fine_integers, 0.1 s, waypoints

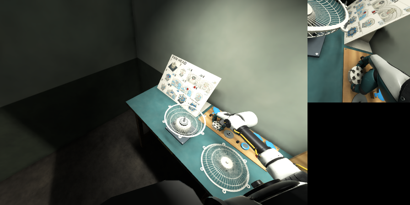R 407 -544 18, 0 -1 -100, 99 -10 0, 52, tips 15 12 125, 24 79 126, 7 79 126, -10 40 59, -21 40 54. Base. Head -15 46. Camera 69 -27 708, 67 -18 -72, -26 -97 0
40722,-54385,1772,23319,21018,-96,5200,1469,1217,12458,2418,7925,12572,653,7910,12559,-958,3959,5906,-2121,3963,5354,0,0,0,-2621,8019

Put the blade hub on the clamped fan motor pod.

41024,-53993,5377,23442,20940,6,3753,1511,2739,12329,2355,7217,12514,635,7091,12405,-960,4059,5751,-2129,4093,5158,3,-7,-2,-2470,8031
